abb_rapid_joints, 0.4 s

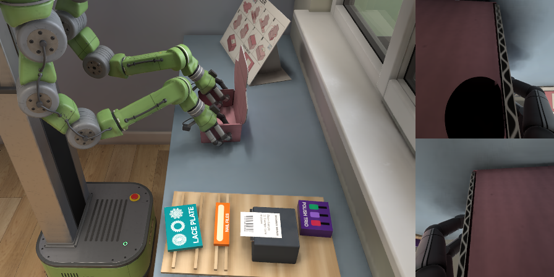R joints -24 -17 36 88 142 83 88, 550 -51 759, 64 3 -77, -5 100 0, 5, tips 18 -13 127, 18 8 126, -18 9 126, -18 -13 127. L joints -10 -30 49 87 11 -76 -53, 550 157 772, 67 5 -74, -8 100 0, 10, tips 18 12 126, 18 -14 128, -18 -12 127, -18 12 127. Torso joints 619. Base. Camera 501 -1108 1623, -1 77 -64, 100 1 0
T_ROB_R: MoveAbsJ [-24.0,-17.4,36.3,88.0,142.1,82.7,88.0], vmax, fine, tool0;
T_ROB_R: g_MoveTo 5.5;
T_ROB_R: Set_thumb [17.8,-13.0,127.3];
T_ROB_R: Set_index [18.4,8.5,125.6];
T_ROB_R: Set_middle [-18.4,9.2,125.7];
T_ROB_R: Set_ring [-18.4,-12.7,127.2];
T_ROB_L: MoveAbsJ [-10.0,-30.1,48.8,86.6,10.6,-75.8,-53.0], vmax, fine, tool0;
T_ROB_L: g_MoveTo 9.6;
T_ROB_L: Set_thumb [18.1,12.1,126.2];
T_ROB_L: Set_index [18.4,-13.5,128.2];
T_ROB_L: Set_middle [-18.4,-11.7,126.9];
T_ROB_L: Set_ring [-18.4,11.7,127.0];
Set_torso [618.7];
Set_base [0.0,0.0,0.0];

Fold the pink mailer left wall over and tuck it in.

T_ROB_R: MoveAbsJ [-24.5,-18.1,33.6,88.2,142.6,76.5,92.0], vmax, fine, tool0;
T_ROB_R: g_MoveTo 0.5;
T_ROB_R: Set_thumb [18.2,-1.6,120.0];
T_ROB_R: Set_index [18.4,-6.7,115.4];
T_ROB_R: Set_middle [-18.4,-7.0,115.4];
T_ROB_R: Set_ring [-18.4,7.9,114.0];
T_ROB_L: MoveAbsJ [-9.8,-29.0,46.3,84.4,9.3,-72.0,-54.0], vmax, fine, tool0;
T_ROB_L: g_MoveTo 0.3;
T_ROB_L: Set_thumb [18.1,6.0,122.9];
T_ROB_L: Set_index [18.4,3.2,117.8];
T_ROB_L: Set_middle [-18.4,2.7,117.9];
T_ROB_L: Set_ring [-18.4,-4.9,116.8];
Set_torso [617.3];
